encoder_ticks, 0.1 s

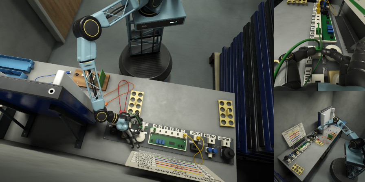R joints 55 75 41 77 22 52 -31, 824 -187 60, 33 79 -52, 93 -37 3, 13, tips 0 -21 158, 30 120 162, 0 14 159, -30 126 156. Torso joints 466. Base. Camera 993 -208 1140, -36 3 -93, 15 99 -3
2671,2902,2515,2920,2298,2641,1693,13,0,-21,158,30,120,162,0,14,159,-30,126,156,466,0,0,2048

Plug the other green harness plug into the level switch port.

2674,2909,2518,2912,2306,2660,1704,0,0,-2,147,30,120,162,0,-13,140,-30,122,160,465,0,0,2048
